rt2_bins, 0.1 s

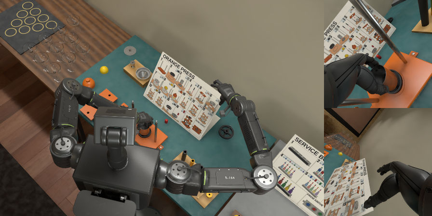R 544 -324 376, 35 24 -91, 74 52 42, 81, tips 13 -7 104, 20 86 105, 5 86 105, -9 33 55, -18 32 50. L 457 -8 86, 2 3 -100, -70 71 1, 49, tips 13 -7 105, 20 -68 105, 5 -69 105, -9 -36 47, -19 -35 42. Base. Camera -341 -201 1622, 52 7 -85, 21 -98 5

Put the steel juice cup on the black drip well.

0 128 128 128 128 128 128 0 128 128 128 128 128 128 128 128 128 128 128 128 128 128 128 128 128 125 128 128 128 147 128 128 128 128 128 128 128 128 128 128 128 128 128 128 128 128 128 128
